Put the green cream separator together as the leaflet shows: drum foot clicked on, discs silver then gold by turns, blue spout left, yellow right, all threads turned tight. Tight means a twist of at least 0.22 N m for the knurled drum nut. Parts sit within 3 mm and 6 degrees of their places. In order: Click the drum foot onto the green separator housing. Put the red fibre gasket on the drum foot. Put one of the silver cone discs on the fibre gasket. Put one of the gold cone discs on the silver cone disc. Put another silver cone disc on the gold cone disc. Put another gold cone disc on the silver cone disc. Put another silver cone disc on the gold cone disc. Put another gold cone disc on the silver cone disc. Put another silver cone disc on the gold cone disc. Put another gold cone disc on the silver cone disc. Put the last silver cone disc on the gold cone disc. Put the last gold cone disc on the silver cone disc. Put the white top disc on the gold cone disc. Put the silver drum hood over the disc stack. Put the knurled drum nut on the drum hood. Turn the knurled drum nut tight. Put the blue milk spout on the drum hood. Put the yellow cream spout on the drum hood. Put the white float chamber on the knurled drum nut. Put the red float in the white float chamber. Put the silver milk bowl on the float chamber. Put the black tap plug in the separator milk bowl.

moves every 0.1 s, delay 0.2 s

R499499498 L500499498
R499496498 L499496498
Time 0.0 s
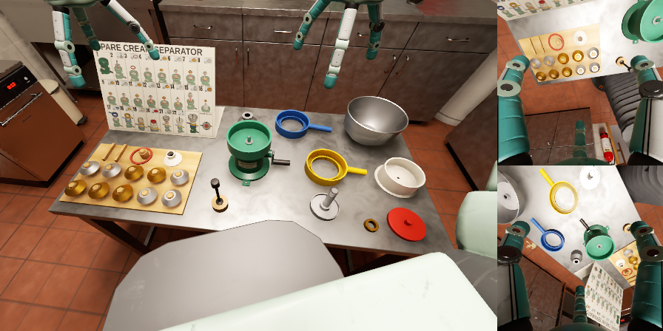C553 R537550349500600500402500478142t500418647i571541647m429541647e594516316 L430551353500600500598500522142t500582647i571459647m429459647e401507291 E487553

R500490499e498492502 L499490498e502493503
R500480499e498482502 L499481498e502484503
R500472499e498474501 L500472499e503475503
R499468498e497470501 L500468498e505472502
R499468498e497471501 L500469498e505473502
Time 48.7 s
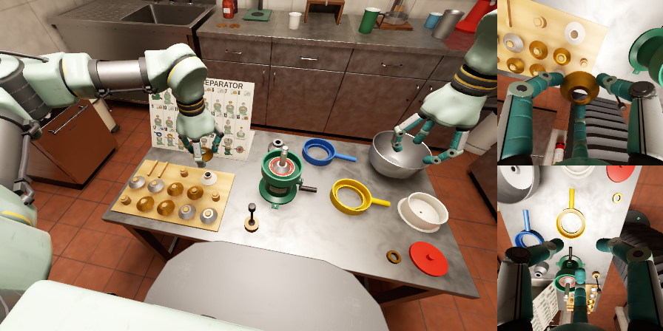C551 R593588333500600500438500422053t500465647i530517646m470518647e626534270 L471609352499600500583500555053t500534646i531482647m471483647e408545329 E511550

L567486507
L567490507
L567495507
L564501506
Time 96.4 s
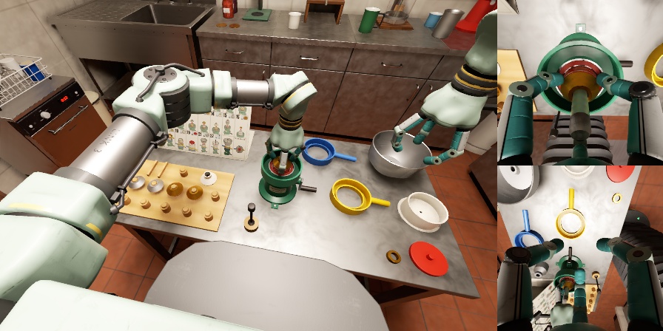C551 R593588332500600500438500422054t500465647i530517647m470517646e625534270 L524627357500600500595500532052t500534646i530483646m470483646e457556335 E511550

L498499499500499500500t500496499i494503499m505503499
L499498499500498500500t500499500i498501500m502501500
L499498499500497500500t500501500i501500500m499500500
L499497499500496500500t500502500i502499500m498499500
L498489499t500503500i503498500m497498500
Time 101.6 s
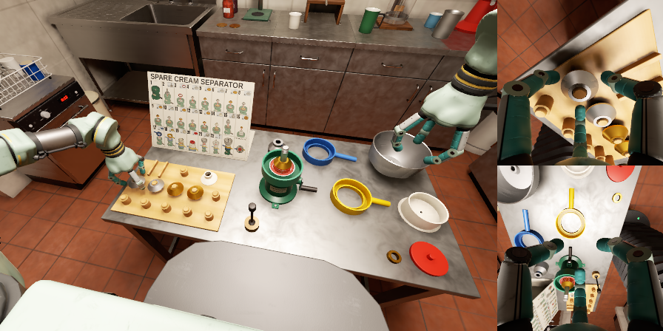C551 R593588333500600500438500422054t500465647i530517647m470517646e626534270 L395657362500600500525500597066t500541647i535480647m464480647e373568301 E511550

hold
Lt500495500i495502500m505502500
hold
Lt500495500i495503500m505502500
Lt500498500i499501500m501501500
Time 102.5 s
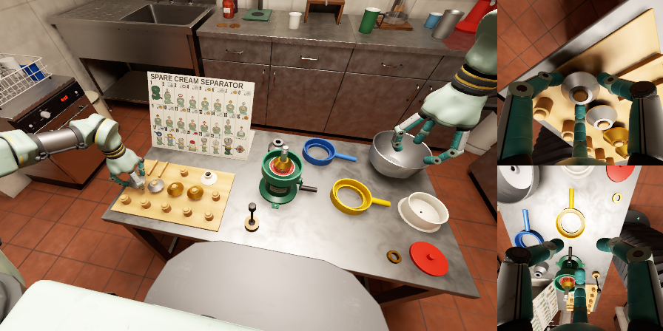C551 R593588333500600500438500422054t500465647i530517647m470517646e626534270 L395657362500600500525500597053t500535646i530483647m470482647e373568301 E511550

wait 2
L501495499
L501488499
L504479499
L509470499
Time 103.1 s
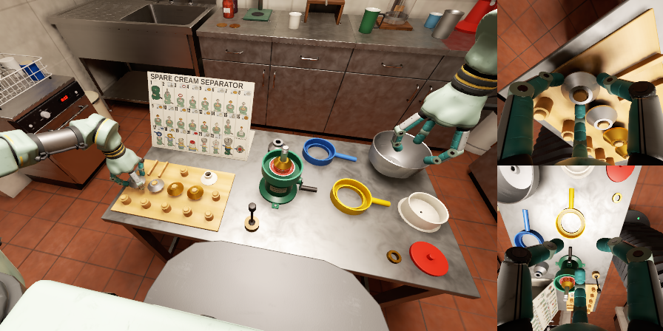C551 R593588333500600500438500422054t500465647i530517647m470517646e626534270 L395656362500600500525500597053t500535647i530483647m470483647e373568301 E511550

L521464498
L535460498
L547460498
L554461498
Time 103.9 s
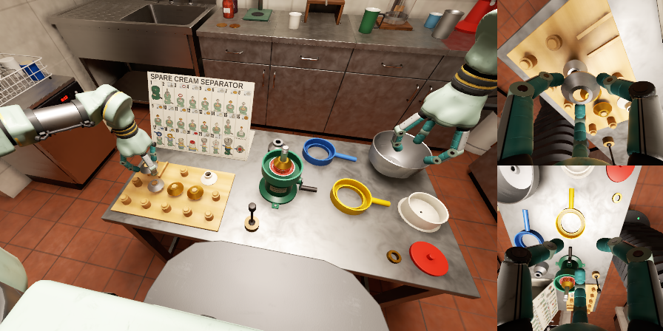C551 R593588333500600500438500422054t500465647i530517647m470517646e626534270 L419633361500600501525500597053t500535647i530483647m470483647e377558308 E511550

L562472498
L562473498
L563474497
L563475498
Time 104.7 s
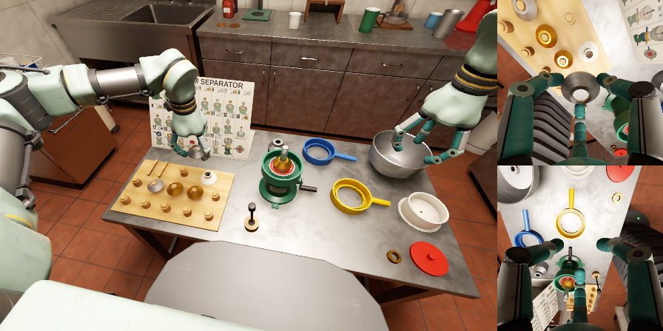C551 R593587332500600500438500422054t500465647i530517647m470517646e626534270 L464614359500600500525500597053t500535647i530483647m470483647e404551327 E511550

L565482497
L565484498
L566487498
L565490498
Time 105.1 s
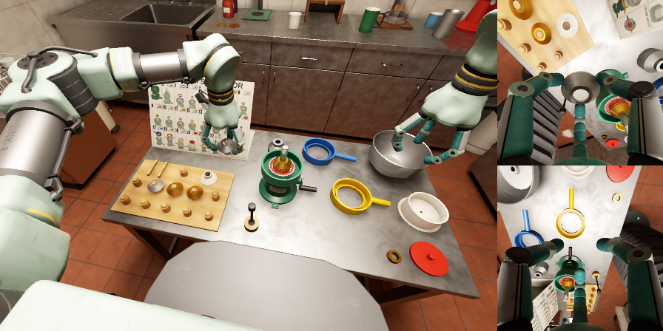C551 R593588332500600500438500422054t500465647i530517647m470517646e626534270 L487607358500600500525500597053t500535647i530483647m470483647e424547334 E511550

L564494497
L560499497
L551504497
L537507498
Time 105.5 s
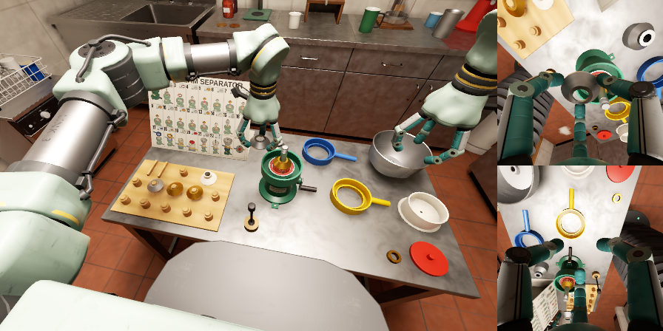C551 R593588332500600500438500422054t500465647i530517647m470517646e626534270 L511605358500600500525500597053t500535647i530483647m470483647e447546336 E511550

L522506499
hold
L501501499
hold
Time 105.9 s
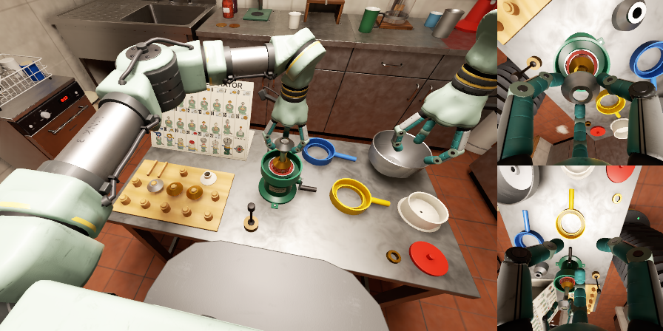C551 R593588332500600500438500422054t500465647i530517647m470517646e625534270 L524607357500600500525500597053t500535647i530483647m470483647e457547335 E511550

hold
hold
hold
hold
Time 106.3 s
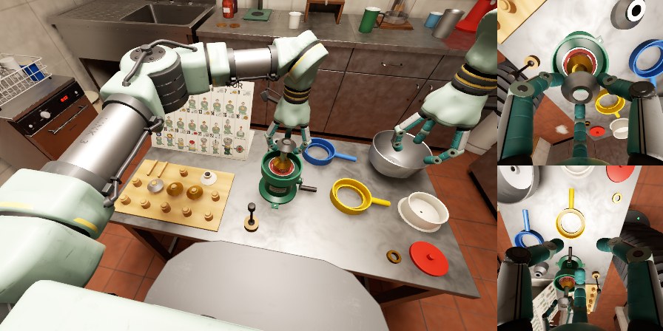C551 R593587332500600500438500422054t500465647i530517647m470517646e626534270 L524607357500600500525500597053t500535647i530483647m470483647e457548335 E511550

L497499499
hold
L497499499
hold
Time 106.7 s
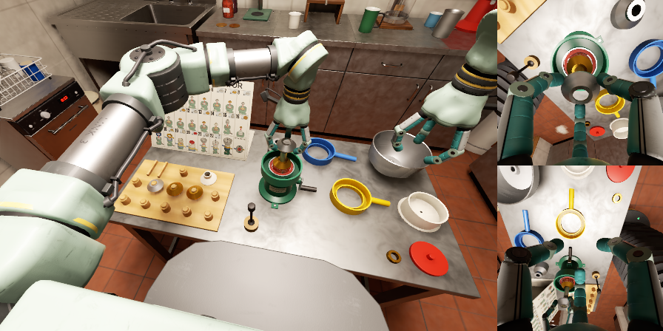C551 R593588332500600500438500422054t500465647i530517647m470517646e625534270 L524608357500600500525500597053t500535647i530483647m470483647e457548335 E511550

hold
L498503499
L497509498
L497519498
L498526499
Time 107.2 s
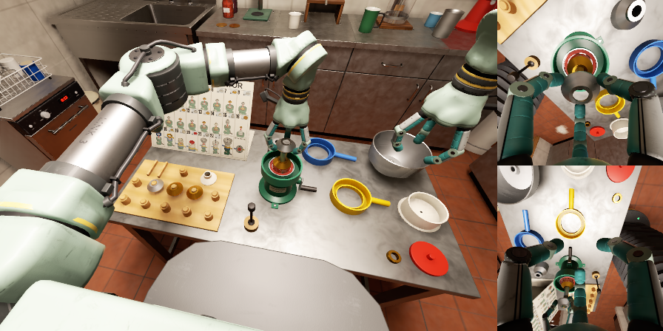C551 R593588332500600500438500422054t500465647i530517647m470517646e625534270 L524608357500600500525500597053t500535647i530483647m470483647e456549335 E511550

L498530499m506505498
L499530499
L499524499
L499517499
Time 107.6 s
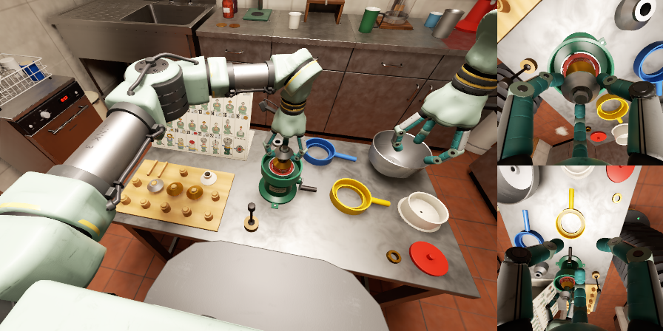C551 R593588332500600500438500422054t500465647i530517647m470517646e625534270 L523618357500600500525500597053t500535647i530483647m470483646e456555335 E511550

L499511499
L499507499
L499504499
hold
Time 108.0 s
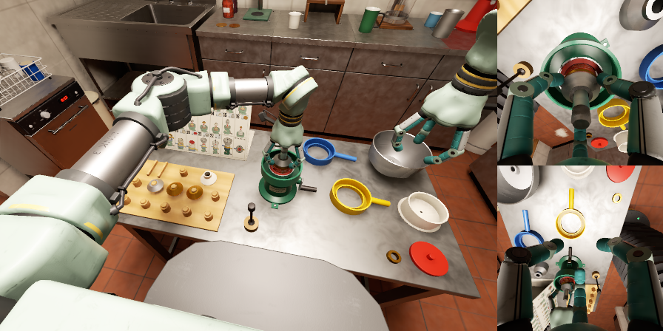C551 R593588332500600500438500422054t500465647i530517647m470517646e625534270 L524625357500600500525500597053t500535647i529483647m470483646e457559335 E511550

hold
hold
L498498498500498500500t500495499i495503499m505503499
L498498498500497500500t500498500i498501500m502501500
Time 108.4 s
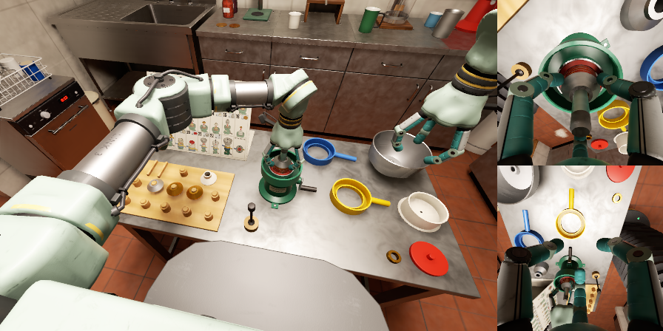C551 R593588332500600500438500422054t500465647i530517647m470517646e625534270 L524626357500600500525500597053t500535647i529483647m470483646e457559335 E511550

L498498499500497500500t500501500i501500500m499500500
L499497499500497500500t500502500i502499500m498499500
L499488499t500503500i503498500m497498500
L497477499t500504500i504498500m496498500
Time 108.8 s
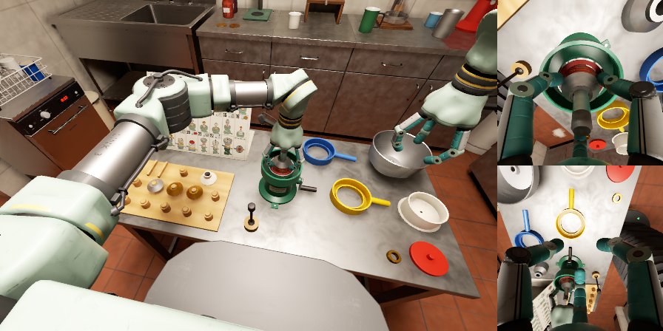C551 R593588332500600500438500422054t500465647i530517647m470517646e625534270 L523625357500600500521500598056t500537647i531482647m469482647e457559335 E511550

L489466498501499500500t500504500i504497500m496498500
L479463496
L462473494500498500500
L448488493499498500500e449498501
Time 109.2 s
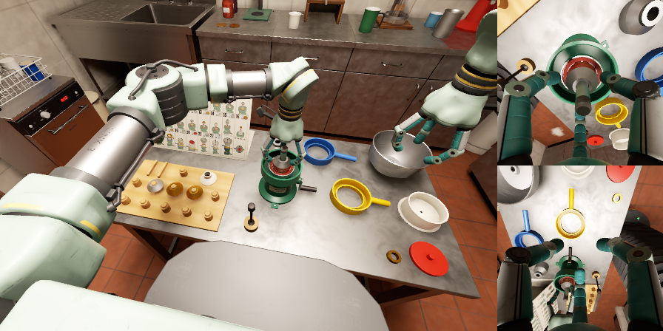C551 R593588332500600500438500422054t500465647i530517647m470517646e625534270 L520616357500600501520499598065t500541647i535480647m465480647e453553336 E511550

L437505492499497500500
L434518492500497500500
L434526491500497500500
L436531491500497500500
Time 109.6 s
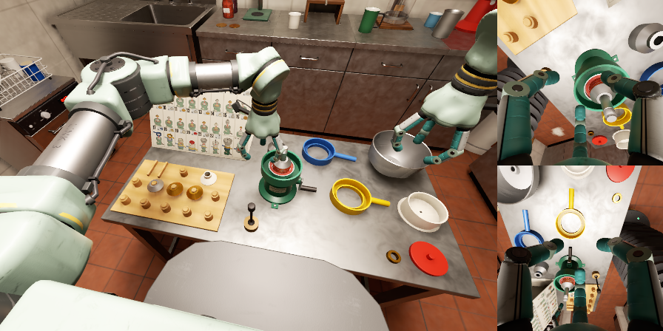C551 R593588332500600500438500422054t500465647i530517647m470517646e626534270 L501616355500600501517499599066t500541647i535479647m464480647e432554336 E511550

L438533491
L439536492499498500500
L440537492499498500500
L441538492500497500500
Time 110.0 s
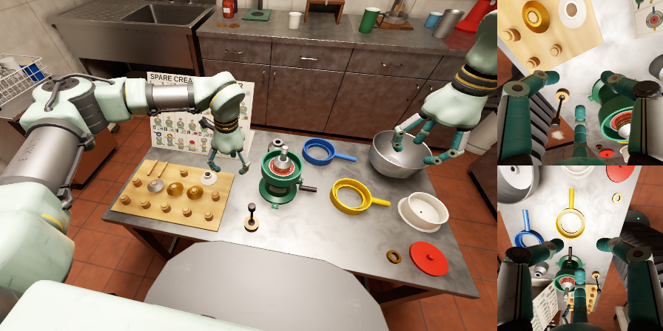C551 R593588332500600500438500422054t500465647i530517647m470517646e626534270 L478628353500600501514499599066t500541647i535479647m464480647e411561330 E511550

L443537492500497500500
L447535493
L458528494500498500500
L470520496
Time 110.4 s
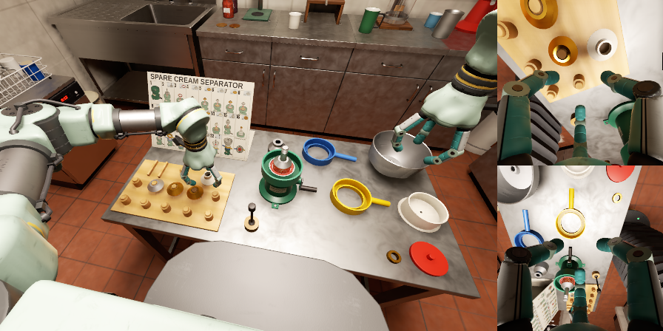C551 R593588332500600500438500422054t500465647i530517647m470517646e626534270 L456643350500600500510500599066t500541647i535479647m464480647e395568321 E511550

L484510497
hold
hold
hold
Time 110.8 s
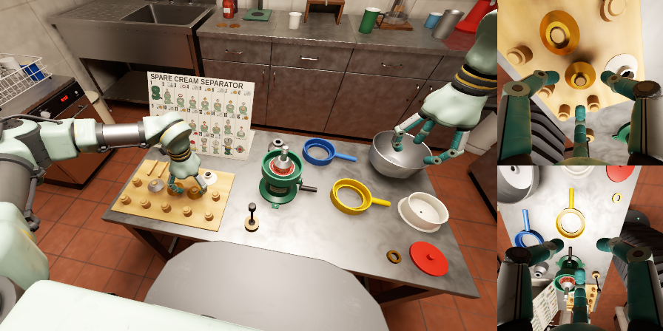C551 R593588332500600500438500422054t500465647i530517647m470517646e626534270 L450647350500600500509500600066t500541647i535479647m464480647e390570317 E511550

hold
hold
hold
L501499500
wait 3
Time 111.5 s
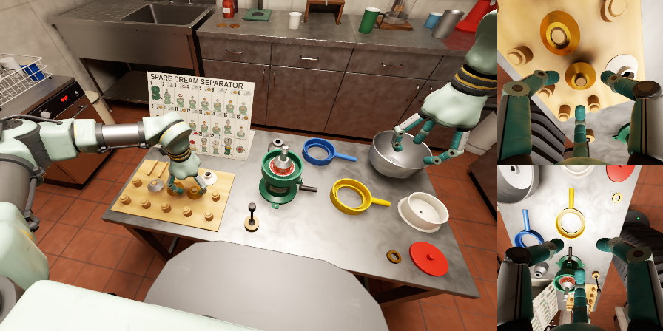C551 R593588332500600500438500422054t500465647i530517647m470517646e626534270 L450647350500600500509500600066t500541647i535479647m464480647e390570317 E511550

L500505498
L500513498
L500519499
L500520499
L499517499
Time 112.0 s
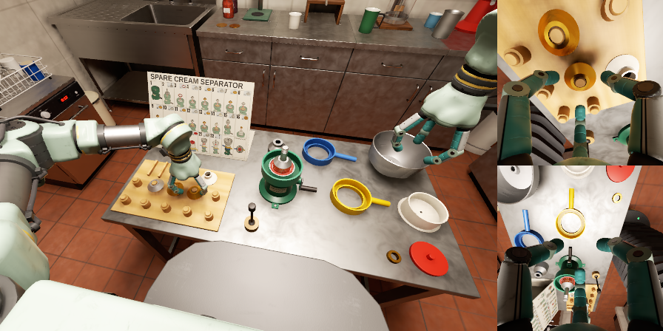C551 R593588332500600500438500422054t500465647i530517647m470517646e626534270 L450650350500600500509500600066t500541647i535479647m464480647e390572317 E511550

L500513499
L500507499
hold
hold
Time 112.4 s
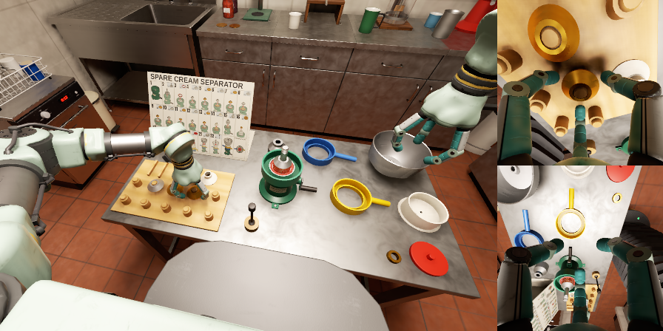C551 R593588332500600500438500422054t500465647i530517647m470517646e626534270 L450657350500600500509500600066t500541647i535479647m464480647e391575317 E511550

hold
Lt500495500i496503500m504502500
Lt500494500m505502500
Lt500494500i495503500m505502500
Lt500499500i499501500m502501500
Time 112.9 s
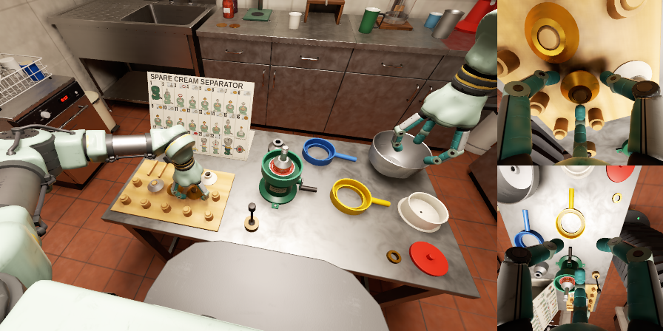C551 R593588332500600500438500422054t500465647i530517647m470517646e626534270 L450657350500600500509500600059t500537647i533481647m467481647e391576317 E511550

Lt500495499i494503499m505503499
Lt500493498i492505498m508505498
hold
Li492505498
Lm507504498
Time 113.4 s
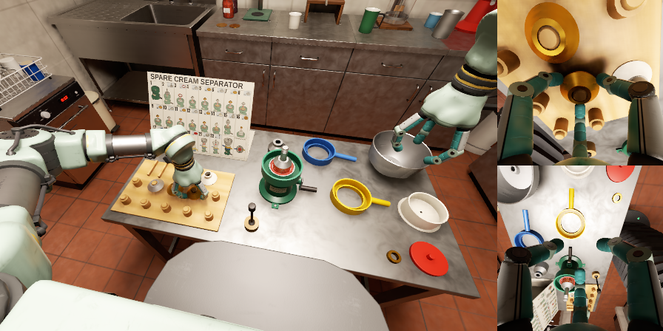C551 R593588332500600500438500422054t500465647i530517647m470517646e626534270 L450657350500600500509500600053t500534646i530482647m470483647e391576317 E511550

hold
L500498499
L500491499
L500483499
L505474500
L512467500
L524459502
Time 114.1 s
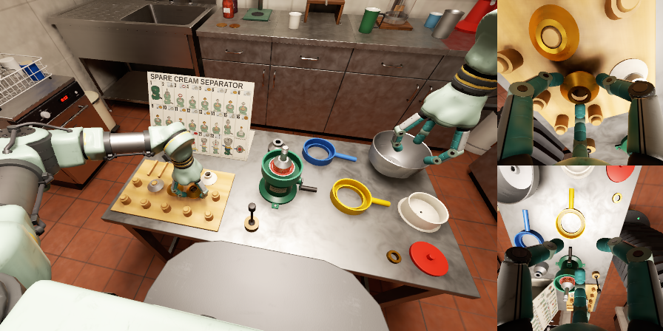C551 R593588332500600500438500422054t500465647i530517647m470517646e626534270 L450652350500600500509500600053t500534646i530482647m470483647e391573317 E511550

L533452503
L541449504
L545450504
L548453505
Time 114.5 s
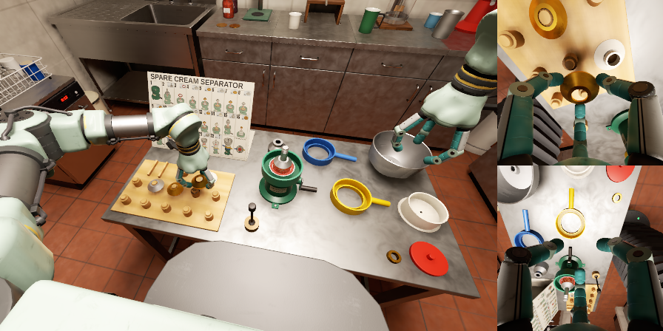C551 R593588332500600500438500422054t500465647i530517647m470517646e626534270 L461637351500600500509500600052t500534646i530482647m470483647e397566323 E511550

L550454505
L551457505
L553459505
L555463505
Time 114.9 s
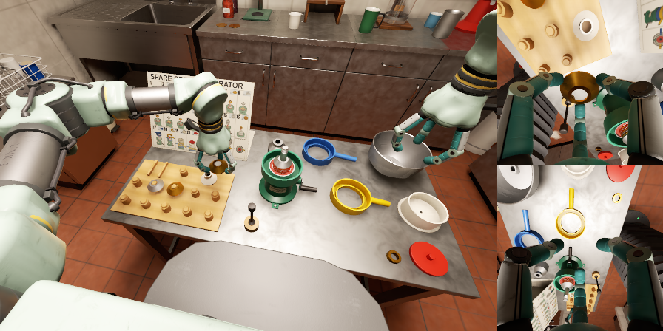C551 R593588332500600500438500422054t500465647i530517647m470517646e626534270 L481619353500600500509500600052t500534646i530482647m470483647e412557331 E511550

L558466505500500500500
L560472506
L561478506
L560488506
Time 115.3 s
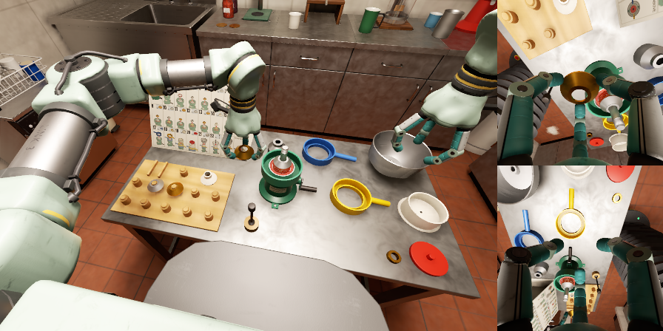C551 R593588332500600500438500422054t500465647i530517647m470517646e626534270 L500608355500600500509500600052t500534646i530482647m470483647e432550336 E511550

L555496506
L543503504
L529506503
L515505501
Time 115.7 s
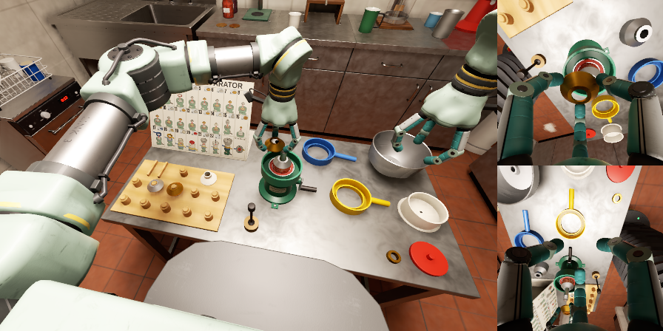C551 R593588332500600500438500422054t500465647i530517647m470517646e625534270 L521606357499600500509501600052t500534646i530482647m470483647e452548336 E511550

hold
hold
hold
hold
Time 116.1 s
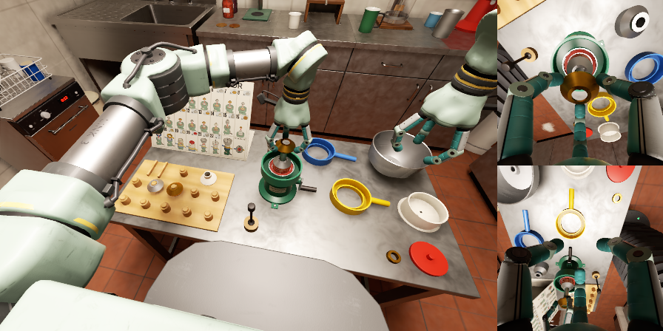C551 R593588332500600500438500422054t500465647i530517647m470517646e625534270 L524608357500600500509500600052t500534646i530482647m470483647e457549335 E511550

hold
hold
hold
L497498499
hold
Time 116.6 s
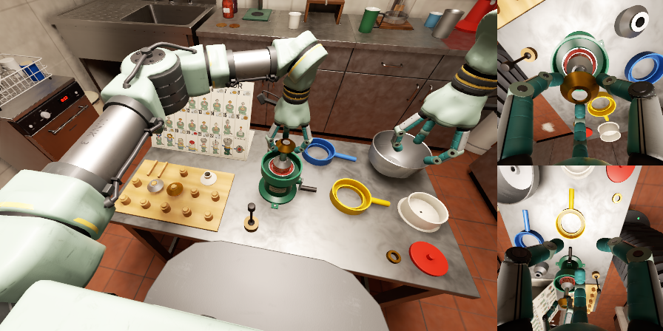C551 R593588332500600500438500422054t500465647i530517647m470517646e625534270 L524608357500600500509500600052t500534646i530482647m470483647e457549335 E511550

hold
hold
L499504499
L499510499
L499519499
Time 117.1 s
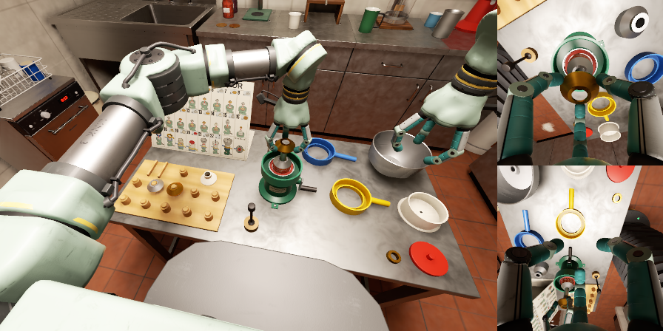C551 R593588332500600500438500422054t500465647i530517647m470517646e625534270 L524608357500600500509500600052t500534646i530482647m470483647e456549335 E511550

L499524499
L498528499
L498528499i492505497m508503498
L498523498
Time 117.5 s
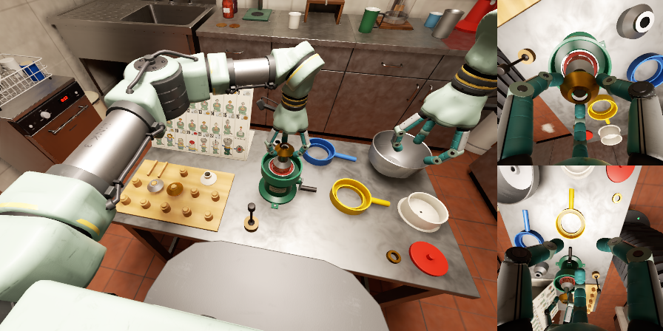C551 R593588332500600500438500422054t500465647i530517647m470517646e625534270 L524615358500600500509500600052t500534646i530482647m470483647e457554335 E511550

L499516498
L499510499
L499507499
L499504499
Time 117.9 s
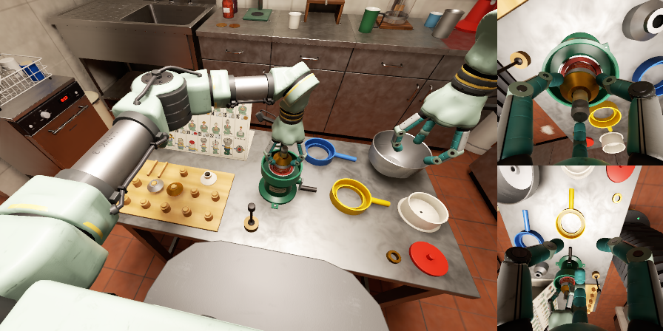C551 R593588332500600500438500422054t500465647i530517647m470517646e625534270 L524623357500600500509500600052t500534646i530483646m470482647e457559335 E511550

hold
hold
hold
L498498499500501500500t500497499i496502499m504502499
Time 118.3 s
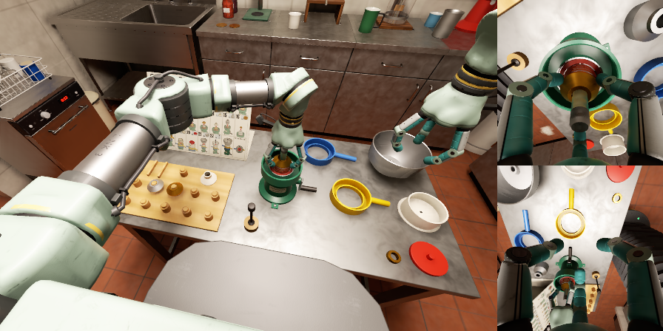C551 R593588332500600500438500422054t500465647i530517647m470517646e625534270 L524625357500600500509500600052t500534646i530483646m470482647e457560335 E511550

L498498499500502500500t500501500i499500500m501500500
L498498499500503500500t500502500i501499500m499499500
L499497499500504500500t500503500i502499500m497498500
L499488499t500503500i503498500m496498500
L498477499t500505500i504498500m495498500
